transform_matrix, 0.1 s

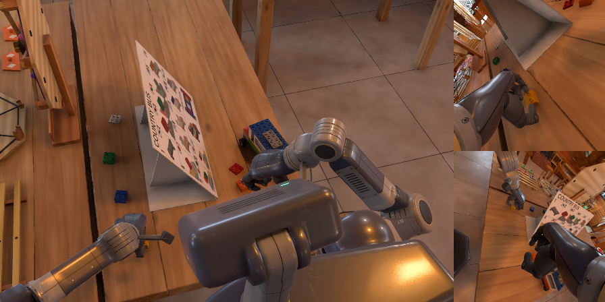R 361 -199 203, 0 0 -100, 66 75 0, 7, tips 18 31 107, 18 63 107, 7 43 74, -10 40 66, -21 39 60. L 480 89 5, 0 0 -100, -92 40 0, 16, tips 18 -24 107, 18 -66 108, 6 -43 68, -10 -40 60, -21 -40 55. Base. Camera -180 160 1129, 58 -28 -77, -44 -90 0
right matrix: -0.747 0.665 -0.001 0.361 0.665 0.747 -0.001 -0.199 0.000 -0.001 -1.000 0.203; gripper: 0.007; thumb: 0.018 0.031 0.107; index: 0.018 0.063 0.107; middle: 0.007 0.043 0.074; ring: -0.010 0.040 0.066; little: -0.021 0.039 0.060
left matrix: -0.395 -0.918 0.004 0.480 -0.918 0.395 -0.001 0.089 -0.001 -0.004 -1.000 0.005; gripper: 0.016; thumb: 0.018 -0.024 0.107; index: 0.018 -0.066 0.108; middle: 0.006 -0.043 0.068; ring: -0.010 -0.040 0.060; little: -0.021 -0.040 0.055
base: 0.000 0.000 0.000

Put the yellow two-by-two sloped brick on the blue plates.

right matrix: -0.747 0.665 -0.001 0.362 0.665 0.747 -0.002 -0.199 -0.001 -0.002 -1.000 0.203; middle: 0.006 0.044 0.075; little: -0.021 0.039 0.059
left matrix: -0.400 -0.917 0.002 0.480 -0.917 0.400 0.000 0.089 -0.001 -0.002 -1.000 0.014; gripper: 0.001; thumb: 0.018 -0.037 0.101; index: 0.020 -0.051 0.101; middle: 0.006 -0.043 0.066; ring: -0.010 -0.040 0.058; little: -0.021 -0.040 0.053
